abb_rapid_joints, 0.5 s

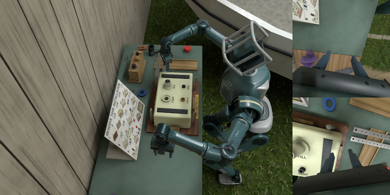R joints 97 48 -90 93 -85 95 20, 496 -247 188, 0 0 -100, 43 -90 0, 44. L joints 122 68 -105 80 -81 107 -84, 450 469 292, 0 0 -100, -99 10 0, 64. Torso joints 306. Base. Camera 354 1143 1593, 14 -61 -78, -99 -12 -8
T_ROB_R: MoveAbsJ [97.1,47.7,-90.2,92.8,-85.0,94.9,19.7], vmax, fine, tool0;
T_ROB_R: g_MoveTo 43.6;
T_ROB_L: MoveAbsJ [122.1,67.8,-104.6,80.2,-81.0,107.2,-83.7], vmax, fine, tool0;
T_ROB_L: g_MoveTo 63.5;
Set_torso [306.5];
Set_base [0.0,0.0,0.0];

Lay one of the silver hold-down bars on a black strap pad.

T_ROB_R: MoveAbsJ [95.5,48.8,-90.0,85.1,-87.1,94.3,-10.2], vmax, fine, tool0;
Set_base [-0.1,-0.1,0.0];
